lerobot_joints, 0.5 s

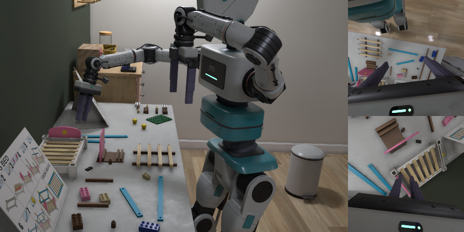R joints 85 56 -90 72 -85 68 -108, 600 -372 165, 26 18 -95, 80 51 32, 26. L joints 134 40 -98 111 129 -97 71, 340 152 417, 0 0 -100, 0 100 0, 128. Torso joints 388. Base. Camera 840 1293 772, -37 -87 -33, -93 37 6
{"right_j1.pos": 84.7, "right_j2.pos": 55.8, "right_j3.pos": -89.5, "right_j4.pos": 72.4, "right_j5.pos": -85.5, "right_j6.pos": 67.6, "right_j7.pos": -107.5, "right_grip.pos": 20, "left_j1.pos": 134.4, "left_j2.pos": 40.3, "left_j3.pos": -98.2, "left_j4.pos": 111.3, "left_j5.pos": 129.0, "left_j6.pos": -97.4, "left_j7.pos": 71.1, "left_grip.pos": 100, "t1.pos": 388.2, "forward.pos": 0.0, "left.pos": 0.0, "turn_left.pos": 0.0}

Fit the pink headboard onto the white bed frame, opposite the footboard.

{"right_j1.pos": 81.9, "right_j2.pos": 60.7, "right_j3.pos": -87.2, "right_j4.pos": 78.6, "right_j5.pos": -78.2, "right_j6.pos": 66.3, "right_j7.pos": -89.8, "right_grip.pos": 20, "left_j1.pos": 134.4, "left_j2.pos": 40.3, "left_j3.pos": -98.2, "left_j4.pos": 111.3, "left_j5.pos": 129.0, "left_j6.pos": -97.4, "left_j7.pos": 71.1, "left_grip.pos": 100, "t1.pos": 388.2, "forward.pos": 0.0, "left.pos": 0.0, "turn_left.pos": 0.0}
